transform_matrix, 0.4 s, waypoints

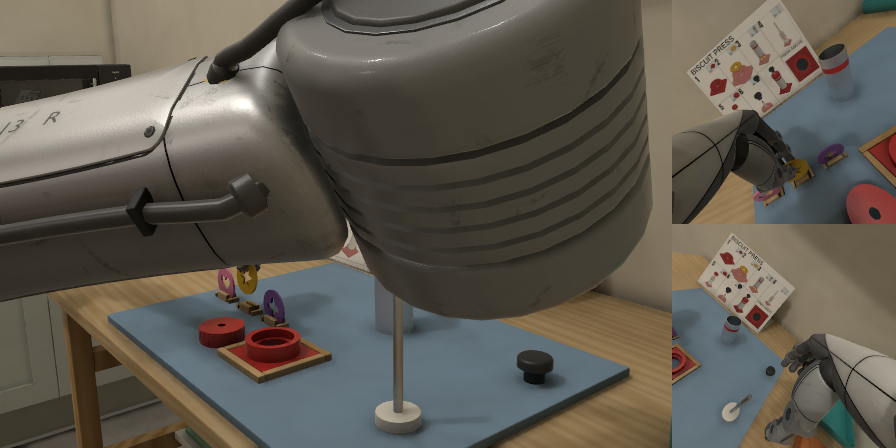R 561 -233 275, -1 0 -100, 98 18 -1, 84, tips 10 1 133, 25 101 135, 7 101 135, -11 102 132. L 596 166 91, -3 -1 -100, -100 -5 3, 0, tips 17 -41 134, 25 -56 135, 6 -56 136, -11 -51 131. Camera 158 -695 365, 55 80 -23, 82 -57 -2
right matrix: -0.176 0.984 -0.006 0.561 0.984 0.176 -0.003 -0.233 -0.002 -0.006 -1.000 0.275; gripper: 0.084; thumb: 0.010 0.001 0.133; index: 0.025 0.101 0.135; middle: 0.007 0.101 0.135; ring: -0.011 0.102 0.132
left matrix: 0.048 -0.999 -0.025 0.596 -0.999 -0.048 -0.006 0.166 0.004 0.026 -1.000 0.091; gripper: 0.000; thumb: 0.017 -0.041 0.134; index: 0.025 -0.056 0.135; middle: 0.006 -0.056 0.136; ring: -0.011 -0.051 0.131

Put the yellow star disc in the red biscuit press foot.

right matrix: -0.176 0.984 -0.005 0.562 0.984 0.176 -0.002 -0.234 -0.001 -0.006 -1.000 0.274; index: 0.025 0.102 0.135; middle: 0.007 0.102 0.135; ring: -0.011 0.102 0.131
left matrix: -0.043 -0.900 -0.435 0.576 -0.999 0.038 0.021 0.077 -0.002 0.435 -0.900 0.132; thumb: 0.016 -0.051 0.131; index: 0.024 -0.052 0.133; middle: 0.006 -0.052 0.134; ring: -0.011 -0.052 0.131
